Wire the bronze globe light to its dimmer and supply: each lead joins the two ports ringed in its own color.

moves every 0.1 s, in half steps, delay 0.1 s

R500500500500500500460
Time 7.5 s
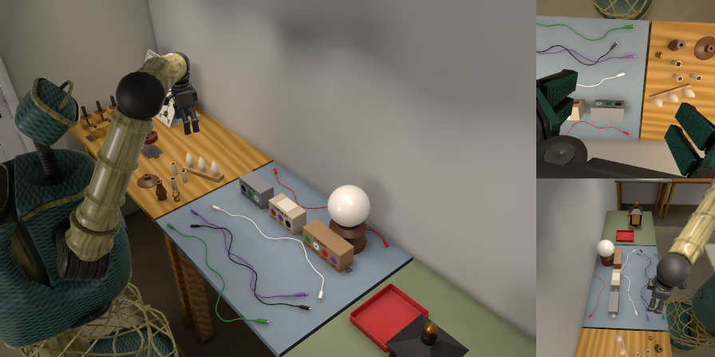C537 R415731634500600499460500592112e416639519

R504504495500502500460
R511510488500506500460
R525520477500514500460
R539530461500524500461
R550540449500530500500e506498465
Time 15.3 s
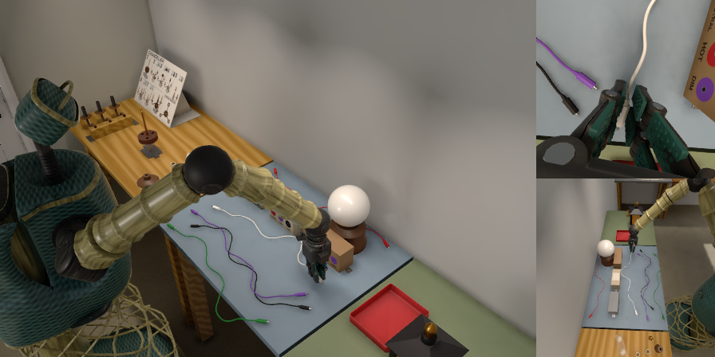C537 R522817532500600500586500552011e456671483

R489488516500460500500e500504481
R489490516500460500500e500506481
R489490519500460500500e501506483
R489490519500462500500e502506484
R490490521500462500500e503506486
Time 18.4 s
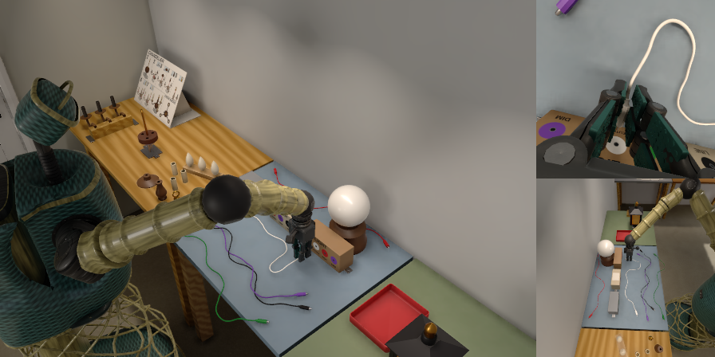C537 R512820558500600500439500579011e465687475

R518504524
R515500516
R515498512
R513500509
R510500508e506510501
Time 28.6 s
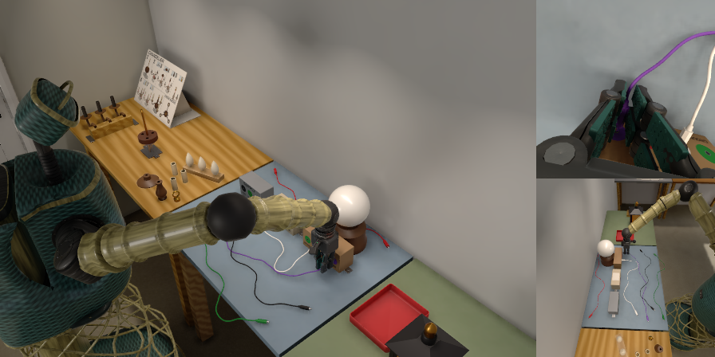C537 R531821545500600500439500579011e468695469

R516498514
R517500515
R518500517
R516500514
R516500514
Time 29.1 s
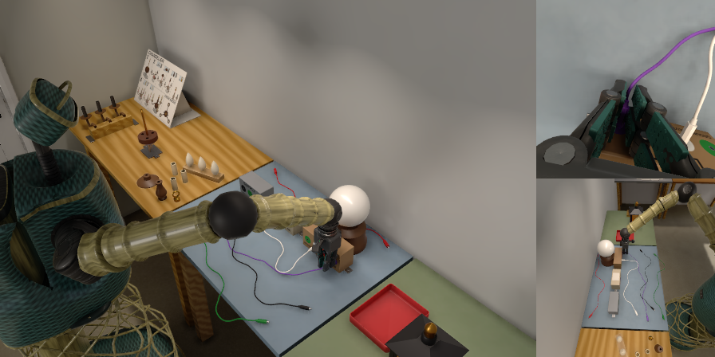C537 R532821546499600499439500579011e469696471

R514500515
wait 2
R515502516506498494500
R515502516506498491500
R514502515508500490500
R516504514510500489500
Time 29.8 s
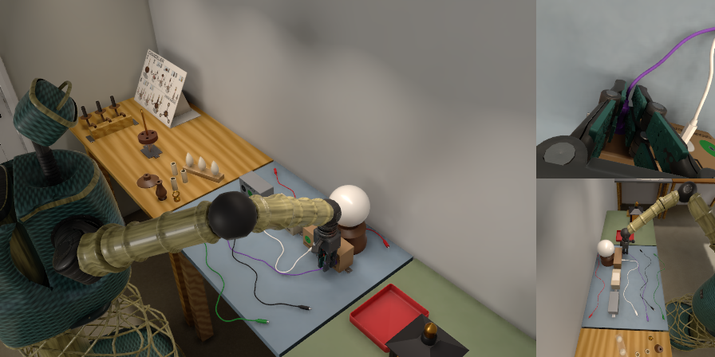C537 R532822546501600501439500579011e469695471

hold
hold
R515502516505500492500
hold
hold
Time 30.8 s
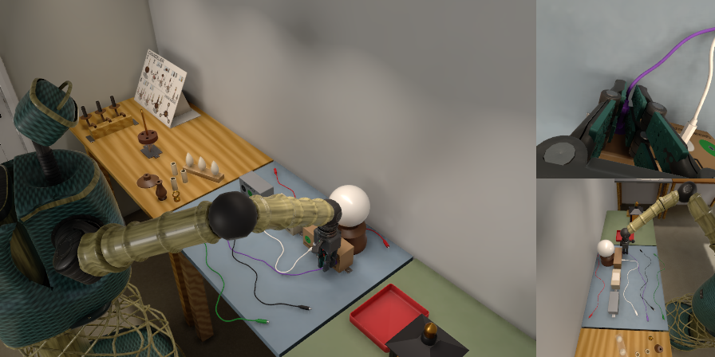C537 R532821546499600499439500579011e469696472

R515498516
hold
hold
R504498507e499502491
R497498499e496500483
R494498499
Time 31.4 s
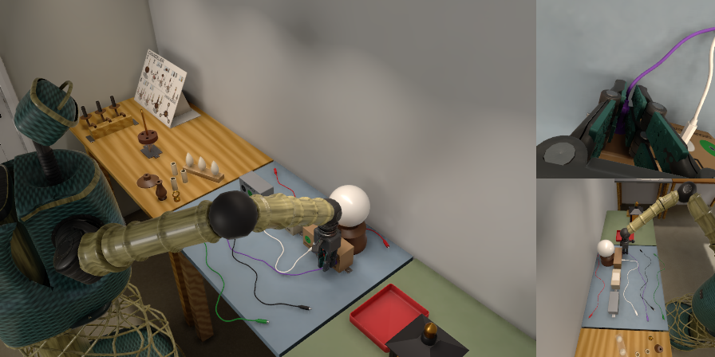C537 R532821546500600500439500579011e469695470

hold
R496498500
hold
R494498499501498502523
hold
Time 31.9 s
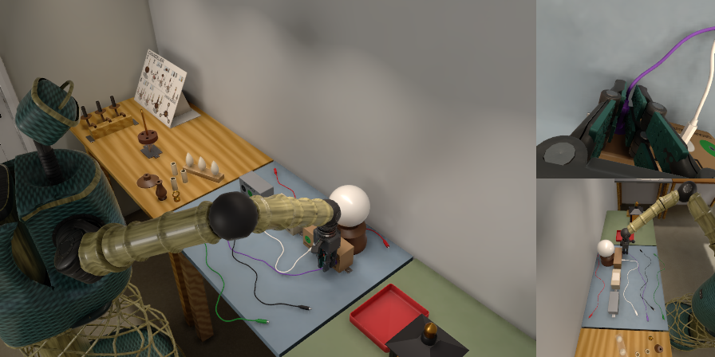C537 R532821546501600500438500579011e469695470

R494498499
hold
R499498503
R497488499
R492472495499498498500
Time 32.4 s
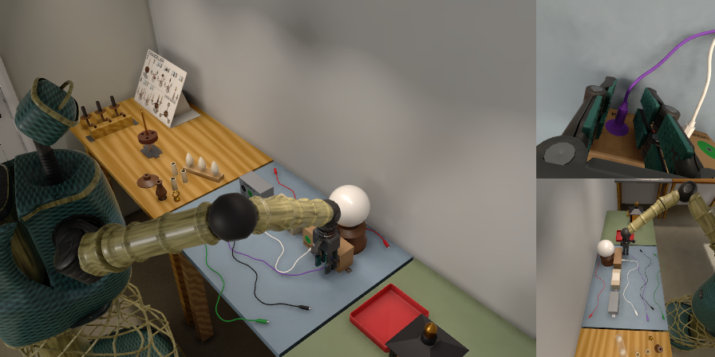C537 R531821546500600501438500579034e468695469

R476456485499486498500
R460450483498474501500
R448460500498468501500e478482466
R440478529500464500500
R434492557500460500500
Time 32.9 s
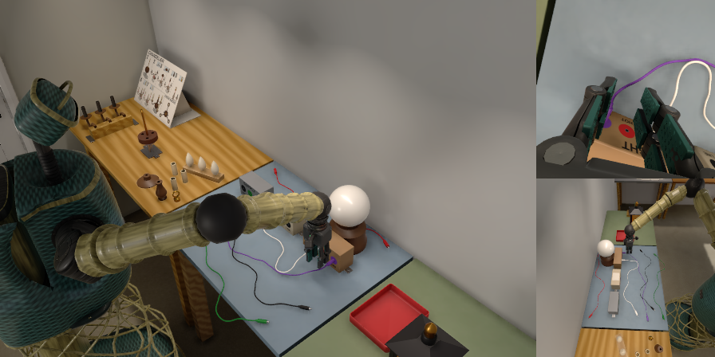C537 R521811546501600500422500563034e462689462

R431496570498460501500
R429498574498462501500e508492538
R429500574501462502500e509498537
R431502573501460502500e509498540
R432500575500460500500e508496545
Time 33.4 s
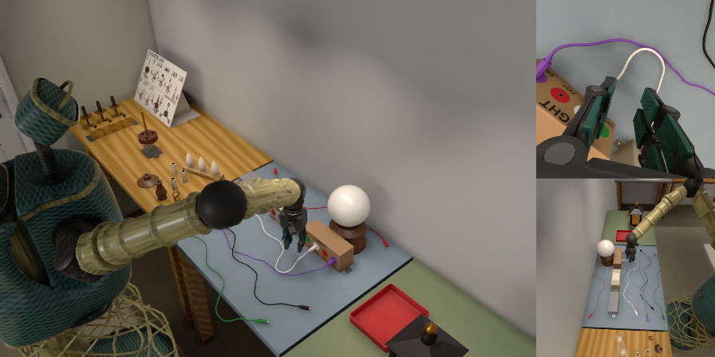C537 R502810565500600500405500530034e464686472

R430500576500462500500
R430500576501462502500
R431500573501462502500e509500551
R431500573501462502500e509502551
R431500573500460500500e508502557
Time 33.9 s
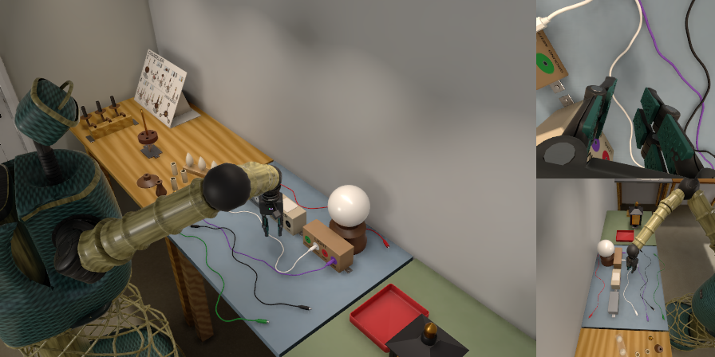C537 R485810582500600500400500498034e465685484

R431500573500460500500
R431500573501462502500
R431500573501462502500e503504564
R429500574500460500500e503508564
R429500574500460500500e503510567
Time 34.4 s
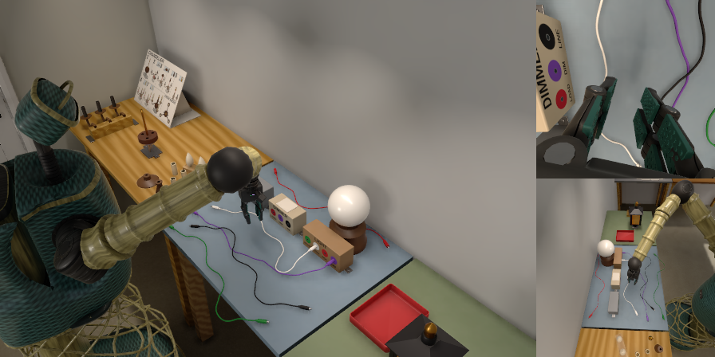C537 R464811604500600500409500459034e466685505

R432500575501462502500e499508569
R432500575501462502500e497508569
R431502573501462502500e496512572
R431502573502462499500e495514570
R436508570502460499500
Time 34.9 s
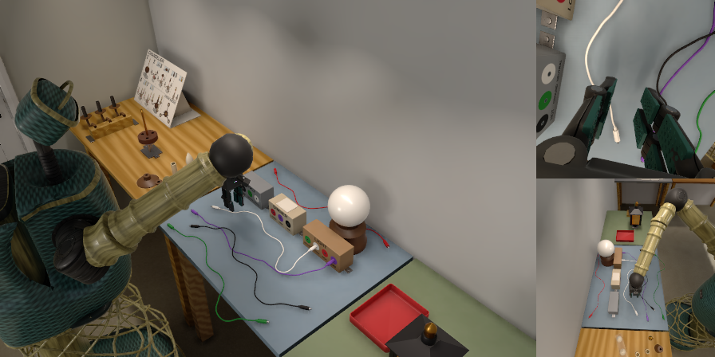C537 R446811624500600500429500429034e465687524

R437520564500460500500
R444532557501464502500e498534568
R454540551501466502500e501540561
R468536535501474502500e500532545
R478524521502484499500e500520529
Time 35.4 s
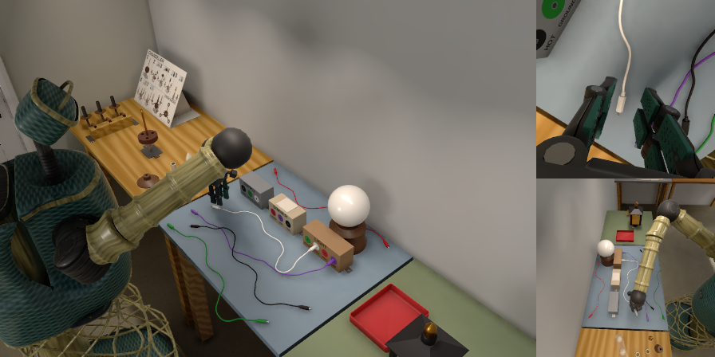C537 R432819638499600499456499410034e464695542

R489510509502492499500e500510512
hold
hold
hold
hold
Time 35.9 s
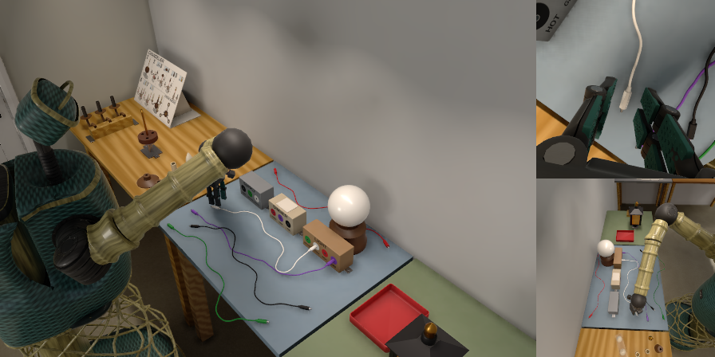C537 R431820639500600500459500409034e464697543

hold
hold
R502500499
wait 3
R500508500500500500489
R501518497
R500532496
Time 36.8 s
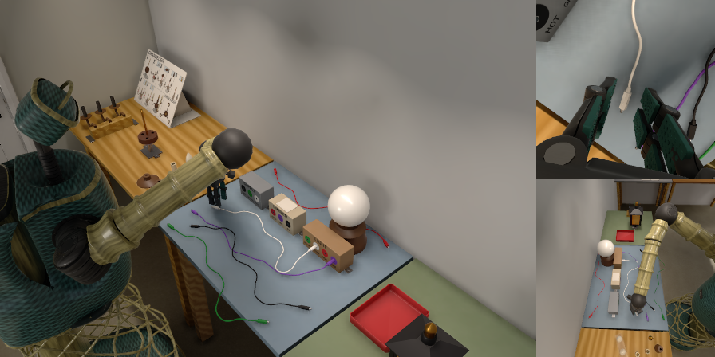C537 R431821639500600500459500409030e464697544

R498542494
R500538496
R501526497e506518506
R500518500
R500514500
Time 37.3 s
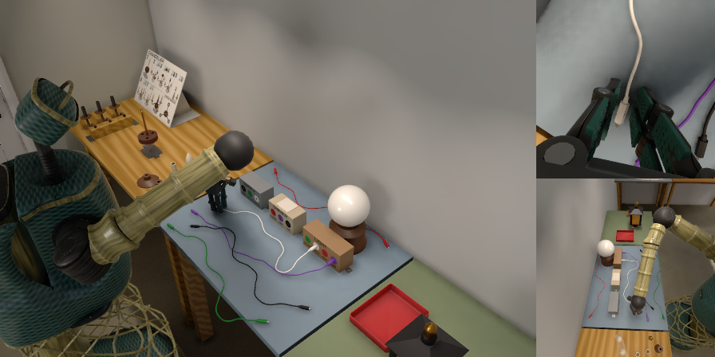C537 R431830637500600500459500409023e465702546

hold
R500506500
R500506500500500500476
hold
hold
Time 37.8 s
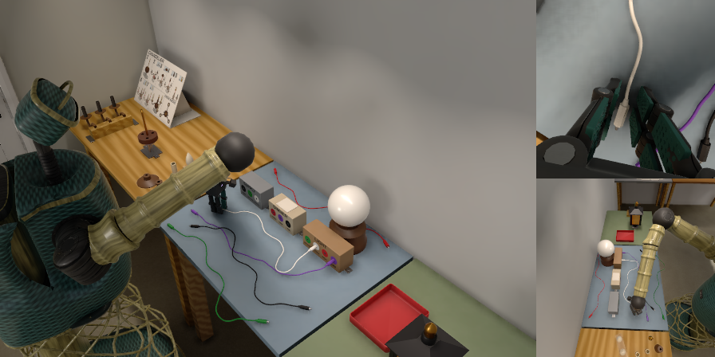C537 R431831637500600500459500409022e465702546

hold
hold
hold
R500494500
R502482499500506500500
R505470497500518500500
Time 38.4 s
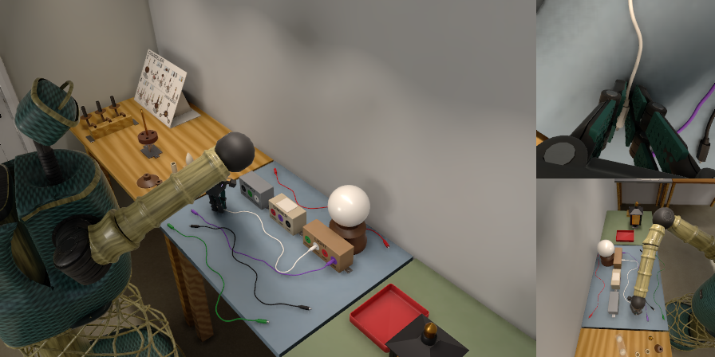C537 R432829637500600500457500410011e465701546

R507468496500530500500
R510472494500536500500e494476487
R510478494500536500500e495480489
R510480494500536500500e494478490
R510480494500536500500e490476492
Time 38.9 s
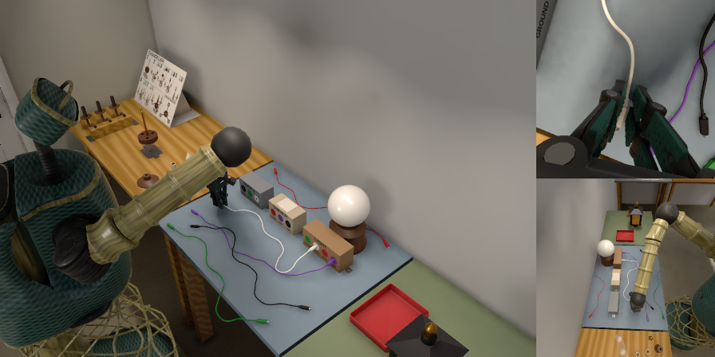C537 R434822636500600500432500427011e463694543

R510480494500538500500e489476490
R510482494500538500500
R512482492500536500500
R512482492500536500500
R513484491500538500500
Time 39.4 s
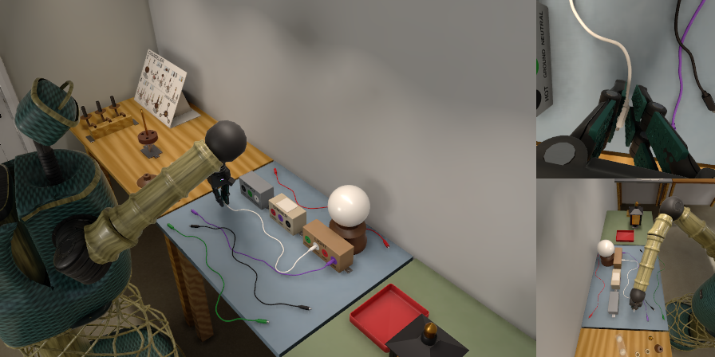C537 R437817634500600500411500455011e460687540

R513486491500538500500e492482491
R513486491500536500500
R515486490500536500500
R515488490500536500500
R515490490500538500500
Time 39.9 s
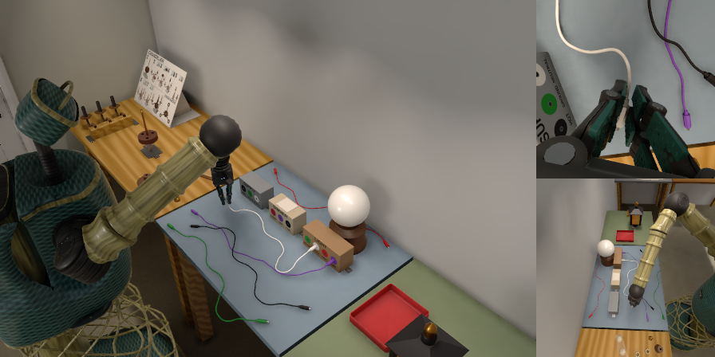C537 R441814631500600500401500488011e457682538

R516490492500538500500e491484494
R515494490500536500500
R517498489500536500500
R515498490500536500500
R515502490500538500500
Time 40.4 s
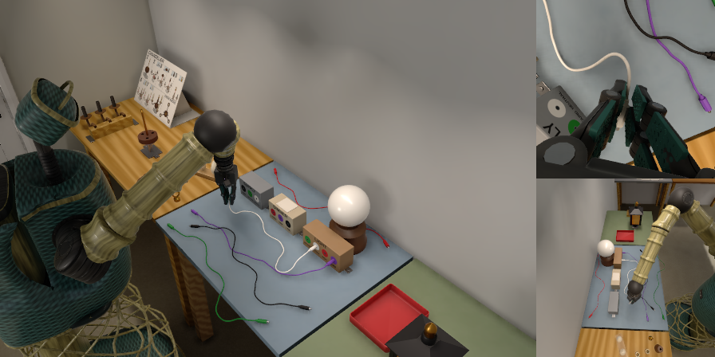C537 R445813629500600501402500519011e455678537

R515506490500538500500e492490503
R515508490500536500500
R515510490500536500500
R513512491500536500500
R513512491500538500500
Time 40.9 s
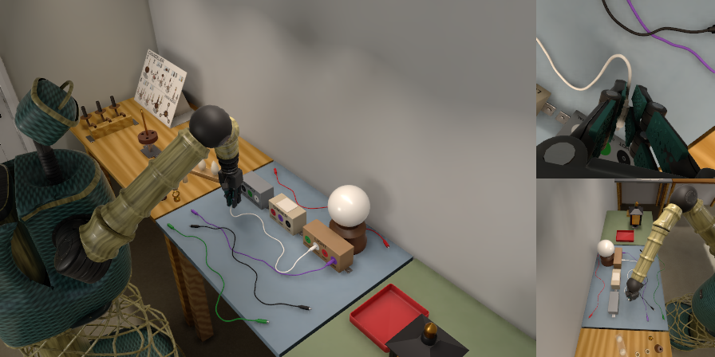C537 R449815626500600500416500554011e451674539

R516514492500538500500e490494511
R515514490500536500500e492498510
R512512492500532500500e492496510
R508508495500526500500
R505504497499514498500
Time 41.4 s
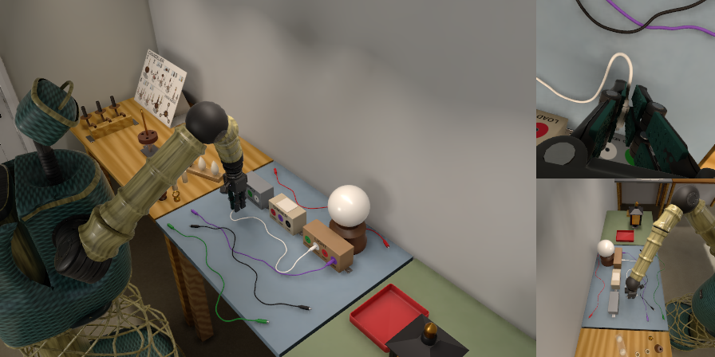C537 R453819624500600500437500577011e449673542

hold
hold
hold
R501500502
R508502509
R516506518
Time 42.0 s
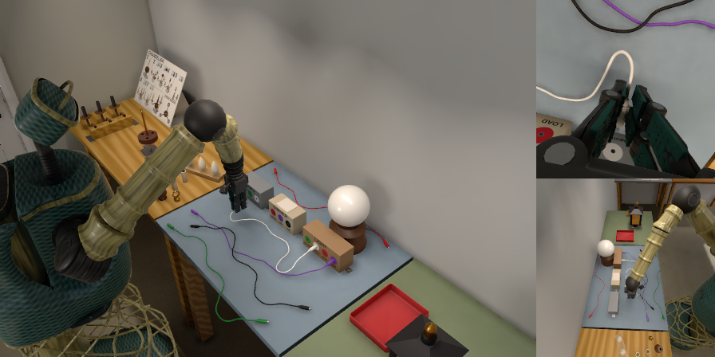C537 R454819624501600500438501579011e448673543

R526510529
R531512533
R528510529
R523504521e514520503
R517500515e513516499
